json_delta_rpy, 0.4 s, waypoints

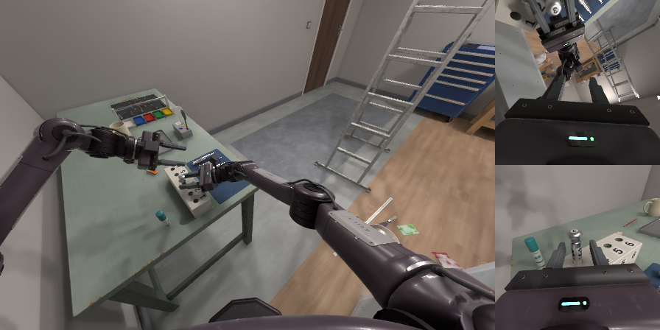R 585 219 100, -6 99 -11, 100 6 0, 46. L 573 183 249, 24 -83 -49, 89 -2 46, 46. Camera 138 -4 629, 70 -6 -71, -8 -100 0

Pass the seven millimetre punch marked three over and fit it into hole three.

{"right": {"position": {"x": 2.9, "y": -69.5, "z": 23.9}}, "left": {"position": {"x": -0.7, "y": 0.3, "z": 0.1}}}
